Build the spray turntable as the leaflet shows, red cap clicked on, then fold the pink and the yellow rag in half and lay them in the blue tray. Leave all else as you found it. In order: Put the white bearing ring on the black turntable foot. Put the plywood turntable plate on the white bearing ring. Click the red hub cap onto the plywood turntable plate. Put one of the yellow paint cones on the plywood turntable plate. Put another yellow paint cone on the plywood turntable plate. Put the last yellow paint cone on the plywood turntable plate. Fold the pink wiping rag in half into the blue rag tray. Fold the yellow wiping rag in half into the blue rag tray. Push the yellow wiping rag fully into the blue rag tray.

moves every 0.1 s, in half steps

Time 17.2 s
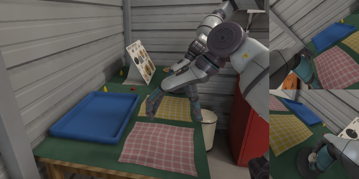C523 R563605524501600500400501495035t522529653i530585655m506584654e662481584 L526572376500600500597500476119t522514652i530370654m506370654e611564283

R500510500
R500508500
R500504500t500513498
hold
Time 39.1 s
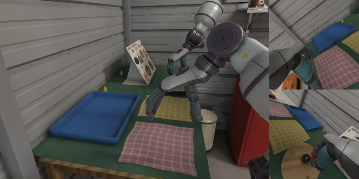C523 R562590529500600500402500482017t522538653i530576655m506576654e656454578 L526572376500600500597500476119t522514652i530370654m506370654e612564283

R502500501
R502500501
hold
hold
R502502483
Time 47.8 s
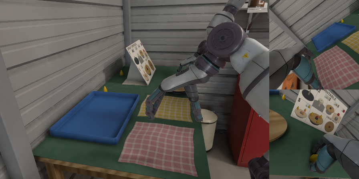C523 R592611579500600500415500553045t521525653i530590654m506591654e680464581 L526572376500600500597500476119t522514652i530370654m506370654e611564283

Rt500510500i500492500m500492500
Rt500512500i500490500m500490500
Rt500512500i500489500m500489500
Rt500503499i500499500m500499500
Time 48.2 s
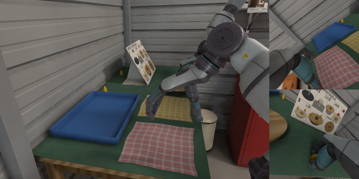C523 R592611578500600500415500553023t521536654i530579655m506579654e680464581 L526572376500600500597500476119t522514652i530370654m506370654e611564283

Rt501508497i500496498m500499499
Rt501512496i500493497m500498498
Rt501509498i500493498m500497499
Rt501506499i500495499m500498500
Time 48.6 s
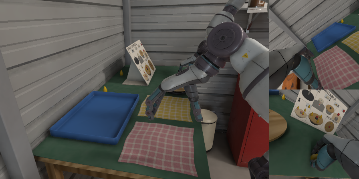C523 R592612579500600500415500553020t521538653i530579654m506579654e680464581 L526572376500600500597500476119t522514652i530370654m506370654e611564283

Rm500499500
hold
Rt501507498i500494498m500498499
R498496499
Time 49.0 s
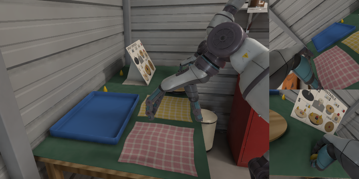C523 R592611579500600500415500553020t521538653i530579654m506579654e680464581 L526572376500600500597500476119t522514652i530370654m506370654e611564283

R499480497
R495462493
R478448477500498500500
R459448457500496500500
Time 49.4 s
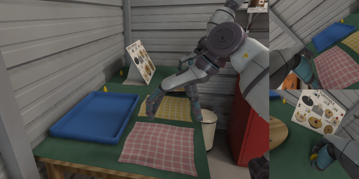C523 R589603575500600500415500552020t521538653i530579654m506579654e681459580 L526572376500600500597500476119t522514652i530370654m506370654e611564283

R446462441500496500500
R437480431500496500500
R435492431498496499500t501508498i499494499m500498499
R435492431498496499500t501510498i499493499m500497499
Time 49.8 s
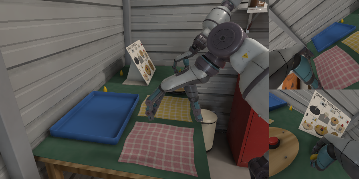C523 R575598561500600500413500550020t521538653i530579654m506578653e676463581 L526572376500600500597500476119t522514652i530370654m506370654e611564283

R435490431500496500500t501511497i499492498
R435490428499494502500t501509498i500493498
R435490428t501510498i500492498
R435490431502496501500t501509498i500493498
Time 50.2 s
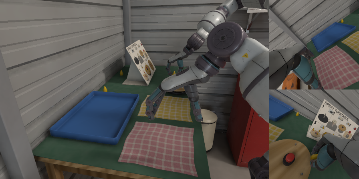C523 R563597548500600499412500547020t521538653i530578654m506578653e671479584 L526572376500600500597500476119t522514652i530370654m506370654e611564283

R438492434502496501500t501508498i499494498
R444494440t501509497i499493498
R458494452t501510497
R470494468t501507499i500495499m500499500
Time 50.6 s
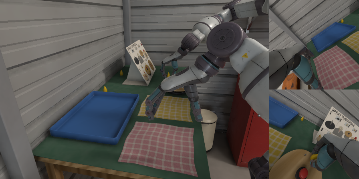C523 R551595534500600500411500546020t521538653i529578654m506578653e665498584 L526572376500600500597500476119t522514652i530370654m506370654e611564283

R485498482t501507499
hold
hold
hold
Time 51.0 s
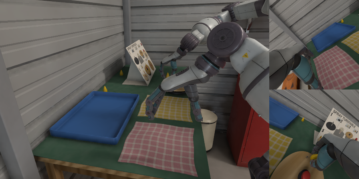C523 R549595533500600500411500546020t521538653i530579654m506578654e664502583 L526572376500600500597500476119t522514652i530370654m506370654e611564283

R493500485
R484502471
R483506473i500494498m501498499
R489510483
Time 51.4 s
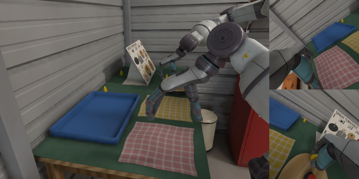C523 R546595528500600500411500546020t521538653i530578654m506578654e661508583 L526572376500600500597500476119t522514652i530370654m506370654e611564283

R498512492
R501512498
R500512500
R500514500
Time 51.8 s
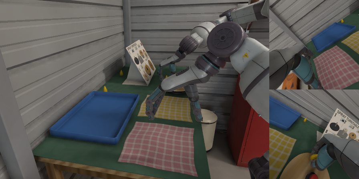C523 R546598528500600500411499546020t521538653i530578654m506578654e660511582 L526572376500600500597500476119t522514652i530370654m506370654e611564283

R500514500
R500510500
hold
hold
hold
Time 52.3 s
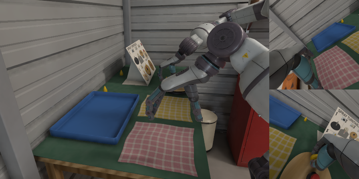C523 R546600528500600500411500546020t521538653i530578654m506578654e660512582 L526572376500600500597500476119t522514652i530370654m506370654e611564283

Rt501504499i500497499m500499499
Rt500501500i500499500m500499500
Rt500499500i500501500m500501500
hold
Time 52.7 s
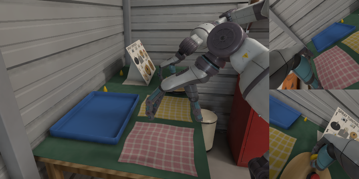C523 R546600528500600500411500546022t521537653i530579654m506579654e660512582 L526572376500600500597500476119t522514652i530370654m506370654e611564283

Rt500499500i500501500m500502500
Rt500499500i500501500
Rt500494500i500505500m500505500
Rt500491499i500507500m500506500
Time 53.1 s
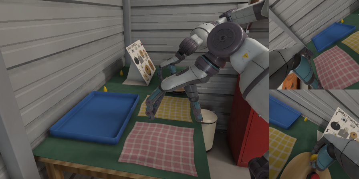C523 R546600528500600500411499546027t521534653i530581654m506582654e660512582 L526572376500600500597500476119t522514652i530370654m506370654e611564283

Rt501494500
Ri500502500m500502501
hold
Rt500501500
hold
Rm500501500
hold
R500490500t500497500i500504500m500504500
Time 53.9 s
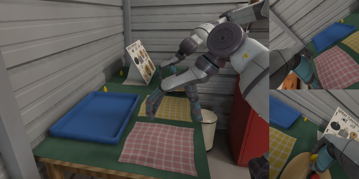C523 R546600528500600500411499546037t522529653i530586654m506587655e660512582 L526572376500600500597500476119t522514652i530370654m506370654e611564283

R500468500t500496500
R496440500500502500500
R491418500500508500500
R470426497500516500500
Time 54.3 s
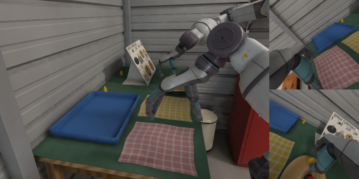C523 R545588528499600500412499548045t521525653i530590654m506590655e661507583 L526572376500600500597500476119t522514652i530370654m506370654e611564283

R438462493499526497500
R412494491499534497500
R404506488501536498500
R404508488503536499500e398604437
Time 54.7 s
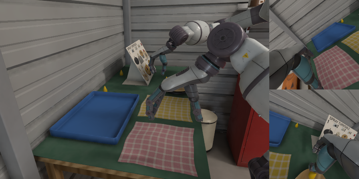C523 R530583526500600499425501566045t521525653i530590654m506590655e646528575 L526572377500600500597500476119t522514652i530370654m506370654e611564283

R406508485502536501500e394586431
R406506485504538502500e394572426
R406510488503538499500e395560425
R404510488503536499500e397544421
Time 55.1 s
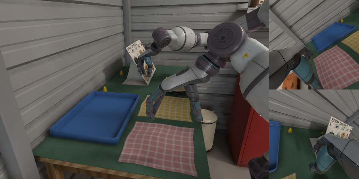C523 R510585524500600499446501584045t521525653i530590654m506590655e623543561 L526572376499600500597500476119t522514652i530370654m506370654e611564283

R404510488504536500500e398534419
R405508487504536502500e402522417
R406510488502536501500e404514413
R410506490504536502500e408502413
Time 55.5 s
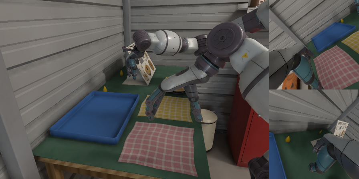C523 R489586522501600498470502595045t521525653i530590654m506590655e602548543 L526572376500600500597500476119t522514652i530370654m506370654e611564283

R415510488504532502500
R428508490504528502500
R445504493504520502500
R468502496502512501500
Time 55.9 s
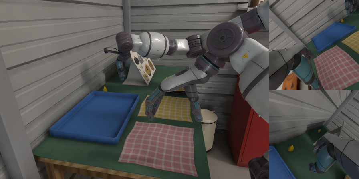C523 R474588520501600499490501600045t521525653i530590654m506590655e586547528 L526572376500600500597500476119t522514652i530370654m506370654e611564283

R488502498502506501500
hold
hold
hold
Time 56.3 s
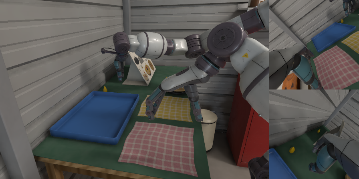C523 R473588520501600500493500600045t521525653i530590654m506590655e584546525 L526572377500600500597500476119t522514652i530370654m506370654e611564283

R480506503500494500500
R458512507500486500500
R435518510499478502500
R419522515501472503500
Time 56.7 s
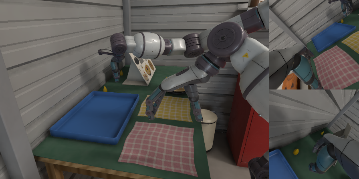C523 R467589521501600500486500599045t521525653i530590654m506590655e581544522 L526572376500600500597500476119t522514652i530370654m506370654e611564283

R414522515501472503500e464470469
R423520512501474503500
R440516510501478503500
R459510507500484504500
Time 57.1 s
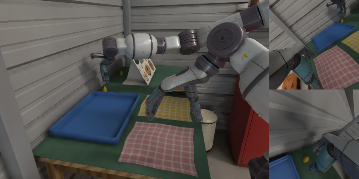C523 R448594524502600500465501594045t521525653i530590654m506590655e573538514 L526572376500600500597500476119t522514652i530370654m506370654e611564283

R479504505
R494502503501498503500
hold
hold
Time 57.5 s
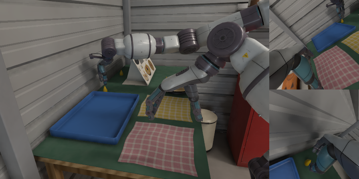C523 R446595525500600500462500593045t521525653i530590654m506590655e572537513 L526572377500600500597500476119t522514652i530370654m506370654e611564283

R500526500
R499550502
R500568500
R498566499
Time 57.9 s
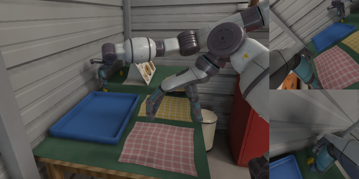C523 R446604525500600500462500593045t521525653i530590654m506590655e571540510 L526572376500600500597500476119t522514652i530370654m506370654e611564283

R500552500
R500532500
R500512500
hold
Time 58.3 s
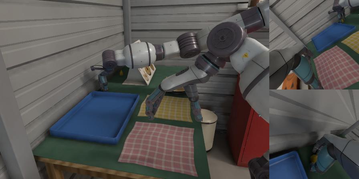C523 R445611525500600500462500593045t521525653i530590654m506590655e571541507 L526572376500600500597500476119t522514652i530370654m506370654e611564283

hold
hold
Rt500503500i500499500m500498500
Rt500506500i500496500m500495500
Rt500510500i500493500m500491500
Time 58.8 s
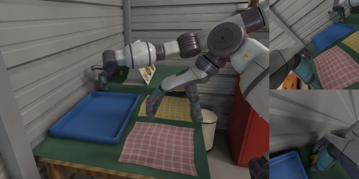C523 R445611525500600500462500593040t521527653i530588654m506587655e571542507 L526572376500600500597500476119t522514652i530370654m506370654e611564283

Rt500512500i500490500m500490500
Rt500513500i500489501m500489500
Rt500508500i500494501m500495500
Rt500506499i500496500m500496500
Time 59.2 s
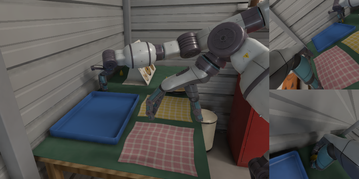C523 R445611525500600499462501593022t521535654i530578655m506577655e571541507 L526572376500600500597500476119t522514652i530370654m506370654e611564283

Ri500497499m500498499
Rt501510497i499494498m500497498
Rt501515496i499492497m500496498
Rt501517495i499492497
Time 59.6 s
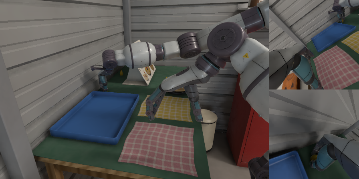C523 R445611525500600499462501593020t521536654i530576655m506575654e571542507 L526572376500600500597500476119t522514652i530370654m506370654e611564283

Rt501516496m500496499
Rt501515496
hold
hold
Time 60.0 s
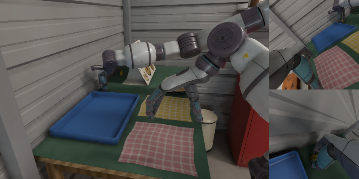C523 R445611525500600499462500593019t521536653i529576654m506576655e571542507 L526572376500600500597500476119t522514652i530370654m506370654e611564283

R501482503
R501456503
R508424502500496500500e513484543
R524412502500492500500e526486565
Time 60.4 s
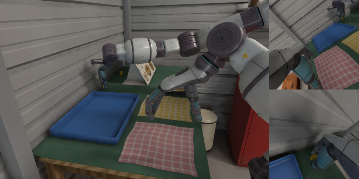C523 R447600525499600500460500592019t521537653i529577654m506576655e573540512 L526572376500600500597500476119t522514652i530370654m506370654e611564283

R554430509500484500500e557506592
R582462513498474499500e584524610
R600486518499468497500e600528616
R604492518499466497500e603518611
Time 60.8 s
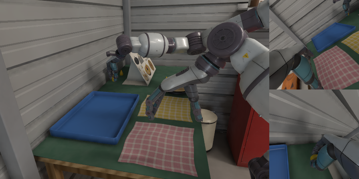C523 R464592528499600501444498583019t521537653i529577654m506576655e589543534 L526572377500600500597500476119t522514652i530370654m506370654e611564283

R608500516497468496500e607506604
R608500516496468498500
R608498516496466498500
R608500516497466496500
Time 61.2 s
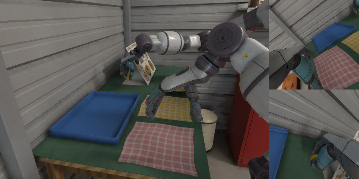C523 R487592530499600501425498567019t521537653i529577654m506576655e613543555 L526572376500600500597500476119t522514652i530370654m506370654e611564283

R607500517497468496500e606458581
R607500517497468496500
R607500517496468498500
R608500516496466498500
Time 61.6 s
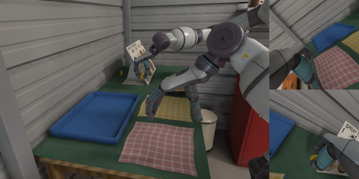C523 R507592533499600501413499550019t521537653i529577654m506576655e635533570 L526572376500600500597500476119t522514652i530370654m506370654e611564283

R608498516496466498500
R607498517496468498500t500513497i500491498m500495498
R607500517498468499500
R605498516498466499500
